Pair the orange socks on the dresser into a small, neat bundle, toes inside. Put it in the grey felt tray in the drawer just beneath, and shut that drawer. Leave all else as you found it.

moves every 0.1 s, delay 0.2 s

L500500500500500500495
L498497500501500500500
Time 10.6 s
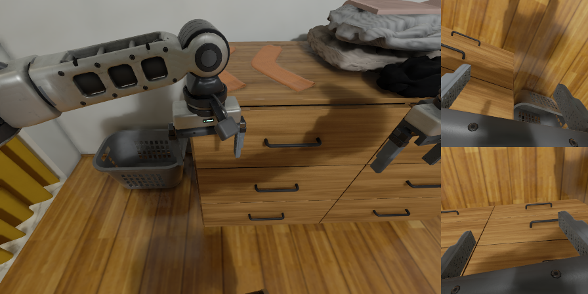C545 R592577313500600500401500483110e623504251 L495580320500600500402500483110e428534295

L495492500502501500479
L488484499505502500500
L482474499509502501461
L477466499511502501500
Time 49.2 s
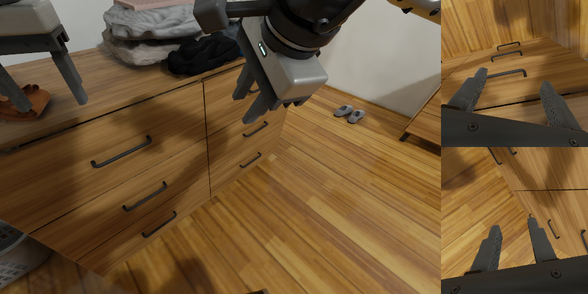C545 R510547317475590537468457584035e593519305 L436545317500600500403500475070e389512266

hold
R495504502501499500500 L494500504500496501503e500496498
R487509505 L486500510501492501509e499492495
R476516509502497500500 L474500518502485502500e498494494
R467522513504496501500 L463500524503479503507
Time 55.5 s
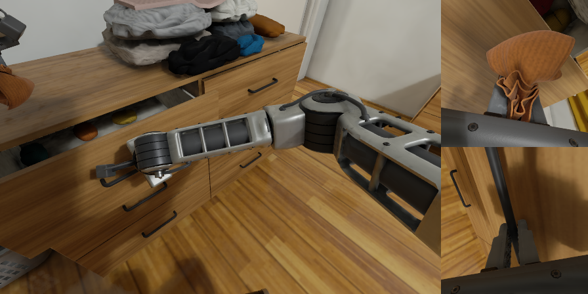C545 R452605334458576550451435558011e546550313 L391553341476597508470500405015e390512267

R534503460 L540499469499512499500e492497486
R535503459 L540499468499512499500e494497489
R535503459 L540499469499513498500e496497491
R534503461 L540498469499513498500
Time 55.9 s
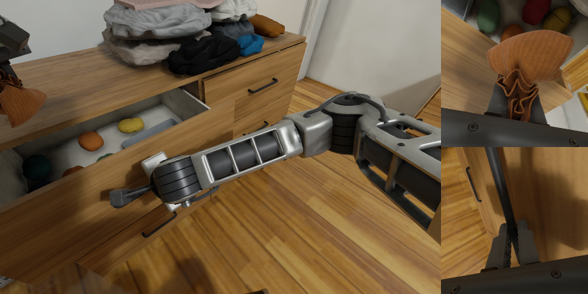C545 R464605320458576550451435558011e555552313 L407552328478597511454500411015e385511260

R531503464 L539498469499512499500
R524503472 L539499469499512499500
R518503479e506500500 L539499469498512499500
R512503486 L538499471499512499500
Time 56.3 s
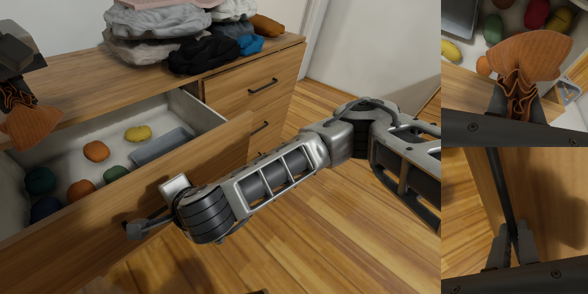C545 R475605307458576550451435558011e561554313 L424551315482597514439500421015e384510257

L535499474499511499500
L526499480499508499500
L516499488499505499500
L507499494
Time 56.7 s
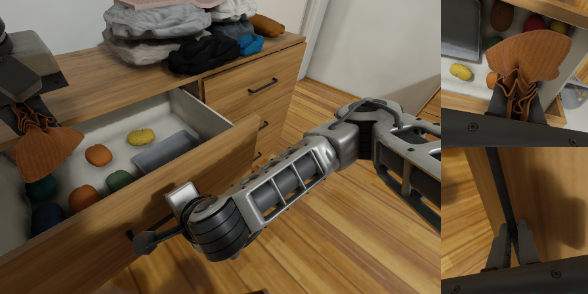C545 R477605304458576550451435558011e562554313 L439551303485598516427500432014e386507258

hold
hold
hold
L501500500
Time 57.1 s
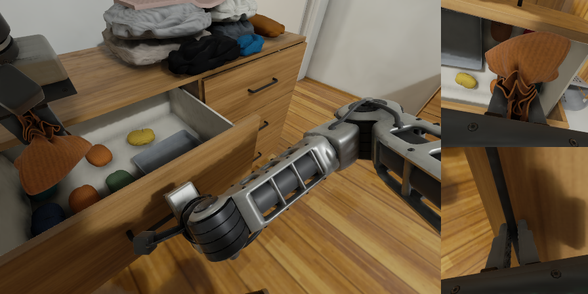C545 R477605304458576550451435558011e562554313 L443550299487598516424500435014e387507259

hold
hold
L501499500500501500500
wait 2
L502503506
L504507514
L507512527500500500500e512500517
L510517539501499500500
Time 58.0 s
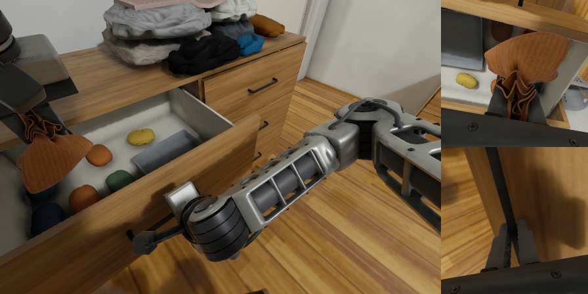C545 R477605304458576550451435558011e562554313 L444551300487598516424500435014e387507260

L512520546501499500500
L512522548501499500500
L512522549501499500500
L513523549501499500500
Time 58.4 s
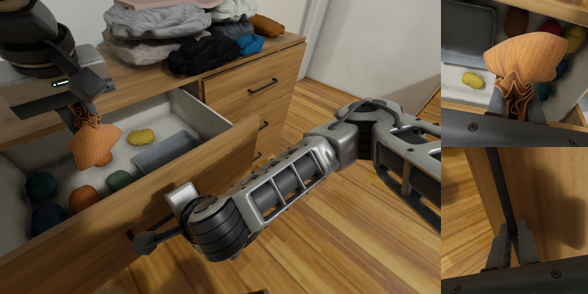C545 R477605304458576550451435558011e562554313 L447558315487598515425500434014e394508269

L513526547e529512527
L514530544501499500500e530514525
L514536538e528518522
L515542531
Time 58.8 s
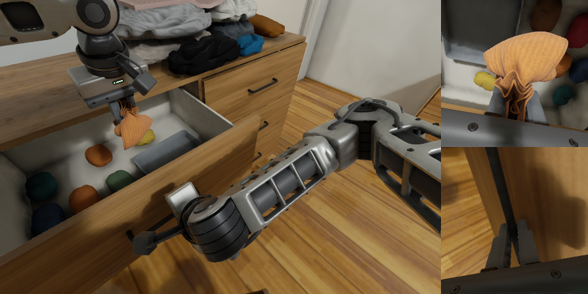C545 R477605303458576550451435558011e562554313 L452569336486598514426500432014e405514282

L515547524
L515549519
L515551515
L514551513e525528510
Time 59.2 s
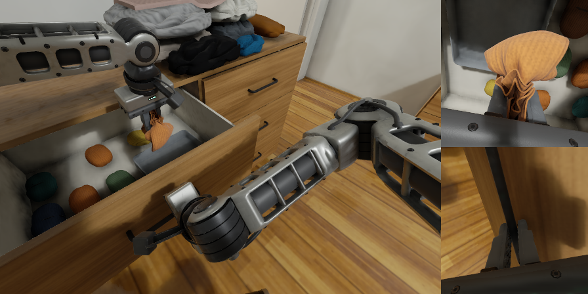C545 R477605303458576550451435558011e562554313 L458586350486598515427500432014e417523290

L511551513
L507549512
L501545511
L496539510
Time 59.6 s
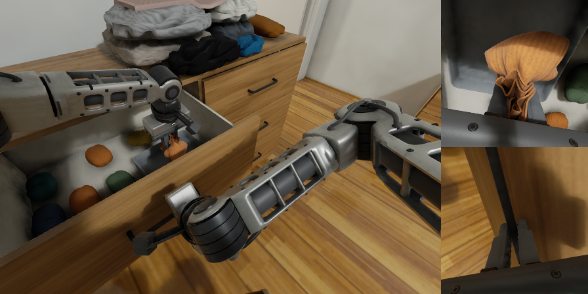C545 R477605304458576550451435558011e562554313 L464608356486598515427500432014e427536294

L494531509
L495523506
L497515504
L498509502500500500540
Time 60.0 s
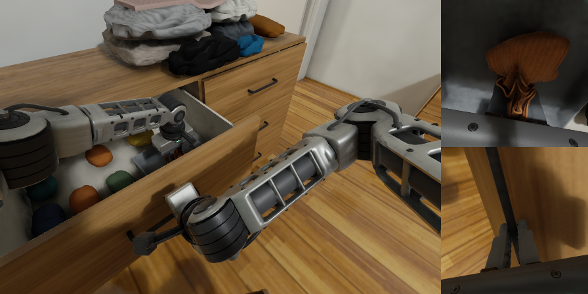C545 R478605303458576550451435558011e562554313 L463626361486598515427500432014e435548294

L500503501500500500540
L500499501500500501540
L500498500500500501540
L500498500500500500540
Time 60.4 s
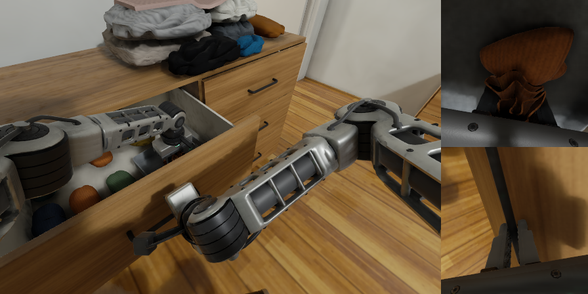C545 R478605304458576550451435558011e562554313 L462631362486598515427500432045e438551294

L500497500500500500516
hold
hold
hold
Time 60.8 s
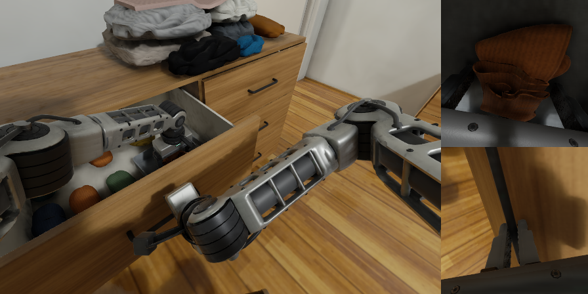C545 R478605304458576550451435558011e562554313 L462630362486598515427500432100e438551294

hold
L501491499
L502481497e490485502
L504467496e486475502
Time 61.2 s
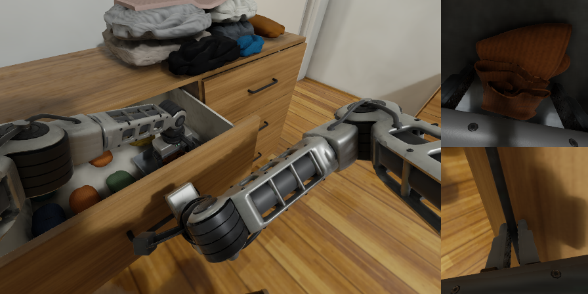C545 R478605303458576550451435558011e562554313 L462629362486598515427500432100e438551294

L505455493
L506447490499500499500
L506446486498500498500
Re502500500 L506446483496500496500e483469496
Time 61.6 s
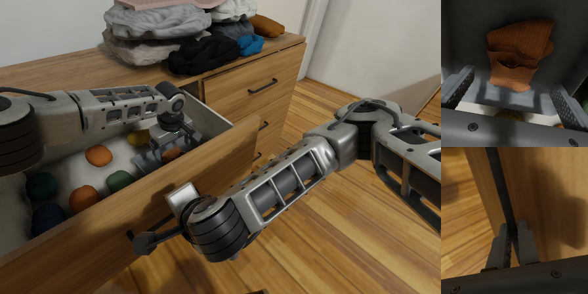C545 R478605304458576550451435558011e562554313 L463614360486598515427500432100e432542295

L507446480495500495500
L507446478494500495500
L507447478494500495500
L506449479494500495500
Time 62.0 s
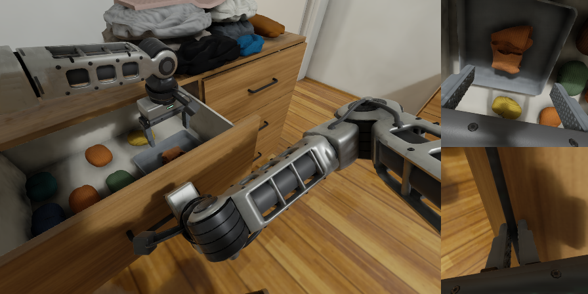C545 R478605304458576550451435558011e562554313 L466590352492599510427501432100e424528293

L506453480494500495500e494478494
L505465485495500496500
L504478490
L502489496
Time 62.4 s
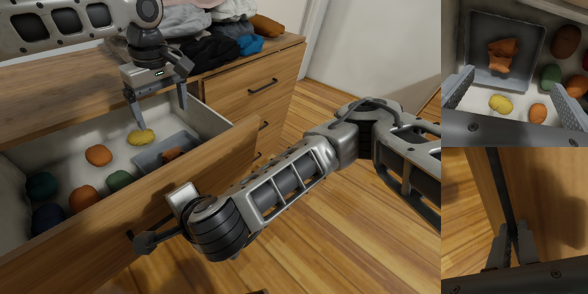C545 R478605304458576550451435558011e562554313 L468569344499600502427501432100e420519291

hold
hold
hold
R502503498 L496499496
R496503506 L490498491
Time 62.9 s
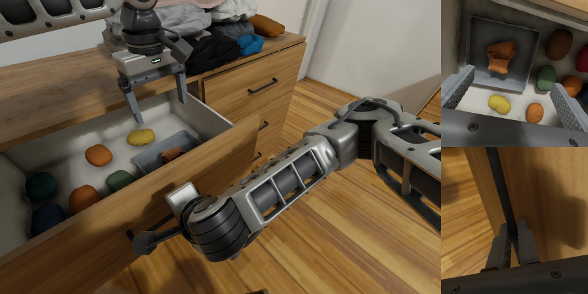C545 R478605303458576550451435558011e562554313 L469565342500600500427500432100e419516290

R483503520 L480495484
R470503536 L472494479
R459502548 L465493476499501499500
R457502550 L463493473e464496474
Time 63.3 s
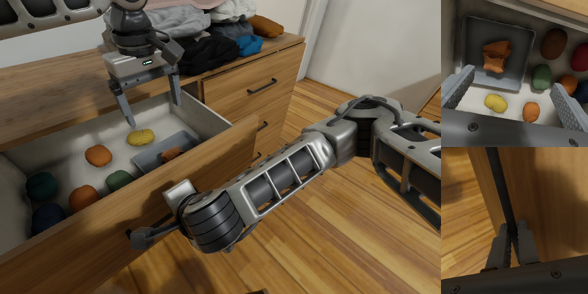C545 R475605305460579547449438560011e560553314 L464564338499600501427500432100e413516288

R458502549 L463492472499501500500
R458502548 L464492472
R460502548 L465492473499501500500
R460502547 L464492473499502500500
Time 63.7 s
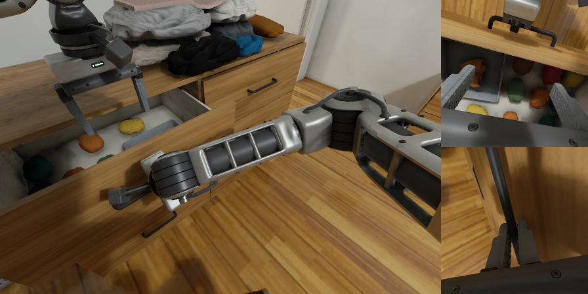C545 R461605323460579547449439560011e551550314 L449560327500600501426500433100e398514277

R464502542 L464493473
R470502536 L463493473
R476502528 L464492473500501500500e478502463
R481502522 L464492473
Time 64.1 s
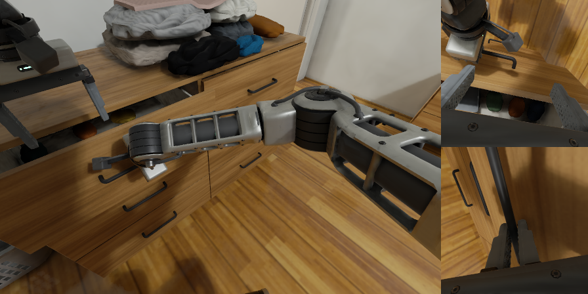C545 R446605340460579547449439560011e539549313 L434557315500600500425500434100e385516263

R485502517 L466493474499501500500
R488502514 L469494477
R490502511 L476496483
R492502509 L485497489
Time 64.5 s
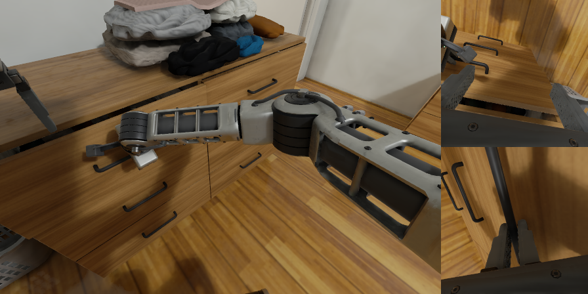C545 R440605348460579547449438560011e531549311 L419553303500600501424501435100e377518248

R493502508 L493499496
R493502508
R493502508
hold
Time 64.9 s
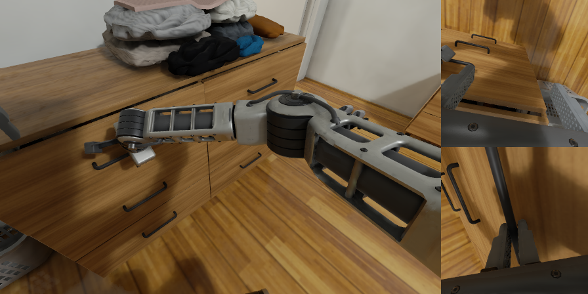C545 R438605350460579547449438560011e529549310 L413552297500600500424500435100e374520240

R494502507 L499501501
R494502507
R494502507
R494502507
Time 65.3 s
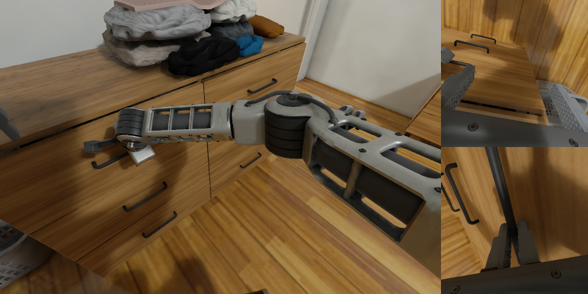C545 R438605351460579547449438560011e529549310 L412552297500600500424500435100e374520241

R494502507
R494502507
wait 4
L498502502
hold
L498502502
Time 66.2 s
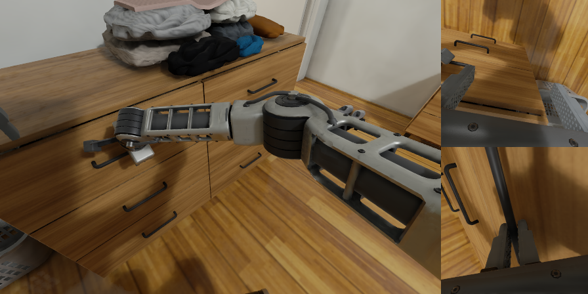C545 R437605351460579547449438560011e528549309 L412552297500600500424500435100e374520241

hold
hold
R496502505
R498502502501500502511
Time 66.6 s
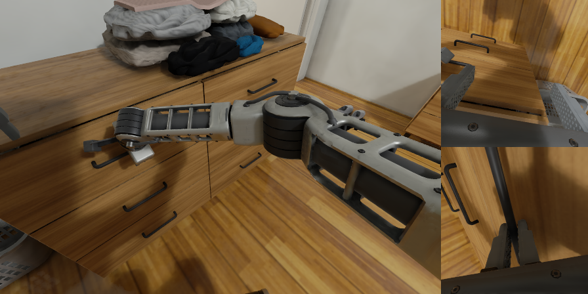C545 R437605351460579547449438560011e528549309 L412552297500600500424500435100e374520241

R499502501
R500501499501501501508
R502495496
R505490495500500500512
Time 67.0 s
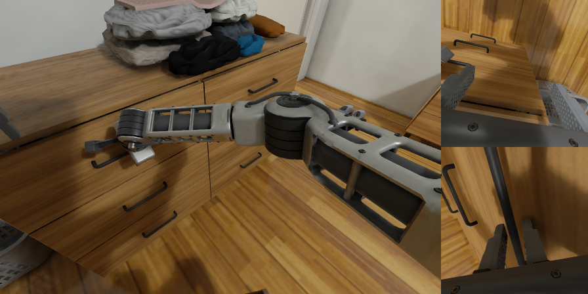C545 R438606351459578547450438560027e529549309 L412552297500600500424500435100e375520240

R511480489
R516471482500500500520
R521468475
R526470470500500500523
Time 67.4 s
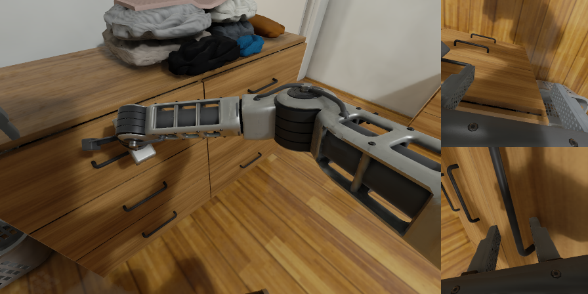C545 R441599347459578548450437559054e533547311 L412552297500600500424500435100e375520240

R528474468
R527479469500500499508
R521485476
R513491484
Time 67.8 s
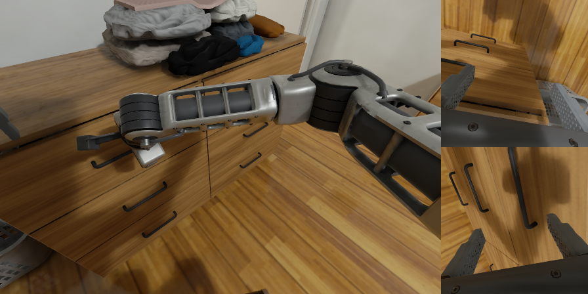C545 R451587335459577548450436559091e544541315 L412552297500600500424500435100e375520240

R506496493499500500500
R502499498
hold
hold
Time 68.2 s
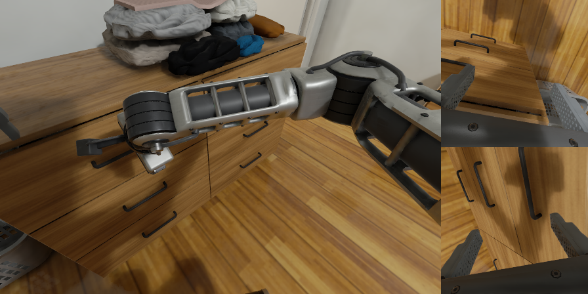C545 R456584329459578548450437559090e549538316 L412552297500600500424500435100e375520240

hold
hold
hold
hold
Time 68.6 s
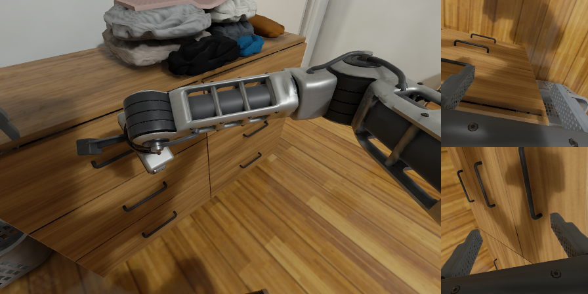C545 R456584329459578548450437559090e549538316 L412552297500600500424500435100e375520240

hold
hold
hold
hold
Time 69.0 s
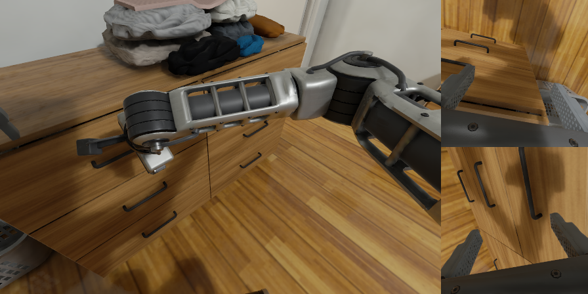C545 R456584329459578548450437559090e549538316 L412552297500600500424500435100e375520240

done
